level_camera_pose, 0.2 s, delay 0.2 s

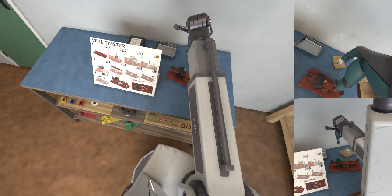R 241 552 599, 1 100 0, 52 0 86, 68, tips 15 6 122, 23 89 123, 6 89 123, -9 31 79, -18 32 70. Base. Head 34 63. Camera 1663, 0 89 45, 100 0 0
R560638400501600500552500586068t500500500i500500500m500500500r500500500l500500500 B500500500 E500500

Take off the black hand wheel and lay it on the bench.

R559661398500600500549500587064t500501500m501499500r500500499l500500501
